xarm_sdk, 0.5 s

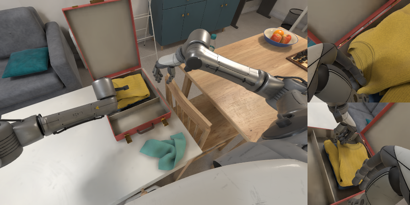R 559 -281 182, 1 1 -100, 72 70 1, 24, tips 15 31 134, 25 71 135, 6 71 135, -11 71 131. L 666 -31 46, 0 0 -100, -100 -3 0, 14, tips 16 -35 134, 25 -65 135, 6 -65 135, -11 -64 132. Base. Head -24 53. Camera 123 -33 682, 54 -25 -80, -41 -91 0
right.set_servo_cartesian([558.7, -280.8, 182.3, 179.5, 0.0, 134.2])
right.set_gripper_position(200)
right.move_thumb(15.3, 30.6, 134.3)
right.move_index(24.7, 71.0, 135.0)
right.move_middle(6.4, 71.3, 135.1)
right.move_ring(-11.2, 70.9, 131.3)
left.set_servo_cartesian([666.4, -30.8, 45.6, -179.8, -0.2, -88.1])
left.set_gripper_position(116)
left.move_thumb(15.9, -34.6, 134.4)
left.move_index(24.6, -65.2, 135.1)
left.move_middle(6.4, -64.8, 135.4)
left.move_ring(-11.3, -64.2, 131.5)
base.move(0.0, 0.0, 0.0)
head.move(-24.3, 53.3)

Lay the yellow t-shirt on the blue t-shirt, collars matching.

right.set_servo_cartesian([558.6, -281.0, 182.4, 179.5, 0.0, 134.2])
right.set_gripper_position(201)
right.move_thumb(15.6, 30.6, 134.3)
right.move_index(25.2, 71.4, 135.1)
right.move_middle(6.4, 71.2, 135.1)
right.move_ring(-11.2, 71.0, 131.3)
left.set_servo_cartesian([674.9, -29.8, 45.7, -180.0, -0.2, -88.2])
left.set_gripper_position(0)
left.move_thumb(17.6, -43.7, 134.6)
left.move_index(24.5, -57.0, 135.6)
left.move_middle(6.4, -55.2, 135.5)
left.move_ring(-11.3, -52.7, 131.7)
base.move(-0.1, -0.1, 0.0)
